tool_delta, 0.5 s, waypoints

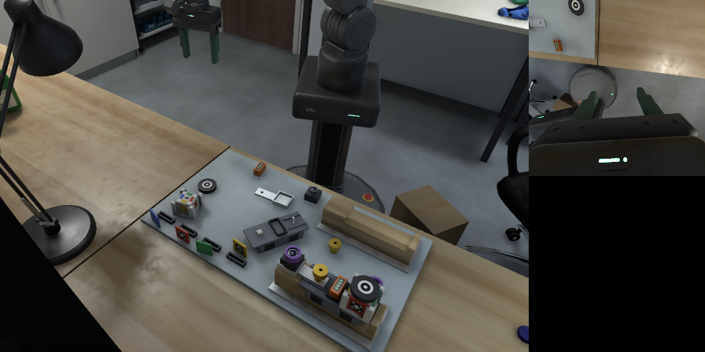R -157 421 945, 0 100 1, -93 0 38, 72. Base. Camera 1425, 1 66 75, 100 -2 0

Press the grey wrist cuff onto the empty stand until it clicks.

R617367561500501535500 B500500500
